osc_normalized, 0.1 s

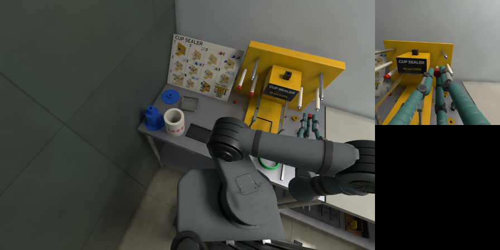R 363 -337 267, 91 -40 0, -28 -64 71, 19. Base. Head -1 60. Camera 7 167 843, 50 -1 -87, -2 -100 0

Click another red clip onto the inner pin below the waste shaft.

[0.029, -0.015, -0.038, 0.000, 0.000, 0.000, 0.99, 0.000, 0.000, 0.000, 0.000, 0.000]
